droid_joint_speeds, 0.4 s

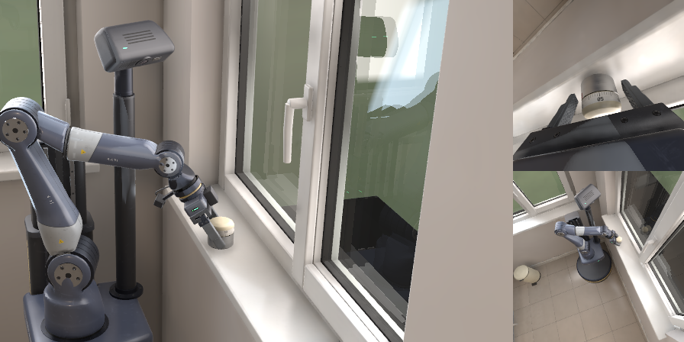R joints -72 -12 109 1 50 -2, 167 330 26, 16 51 -84, -96 29 -1, 84. Torso joints 414. Camera 1878 -244 952, -86 33 -39, 34 94 5

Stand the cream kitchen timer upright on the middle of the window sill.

[-0.01, 0.04, 0.01, -0.01, -0.05, 0.01, 0.52, 0.000]
